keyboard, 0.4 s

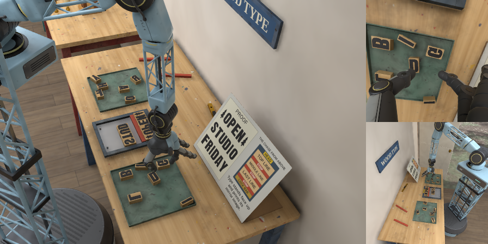R -14 1194 961, 2 100 2, 87 -3 50, 55, tips 0 -40 176, 30 125 157, 0 38 178, -30 123 159. Base. Camera 2139, 4 71 71, 100 -5 0

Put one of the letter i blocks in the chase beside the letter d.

> d56 r2 s73 q2
